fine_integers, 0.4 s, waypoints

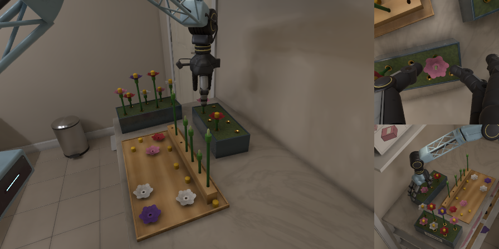R 731 487 150, 0 1 -100, 19 98 1, 56, tips 0 -41 175, 30 104 172, 0 38 177, -30 103 172. Camera 543 -266 479, 13 85 -51, 98 -18 -5
73108,48669,15004,2947,31274,186,5629,0,-4131,17535,3034,10409,17175,0,3828,17720,-3035,10346,17198

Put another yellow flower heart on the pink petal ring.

71865,48354,19353,2129,31330,207,5801,0,-4183,17540,3034,12346,15745,0,3965,17821,-3034,12375,15727
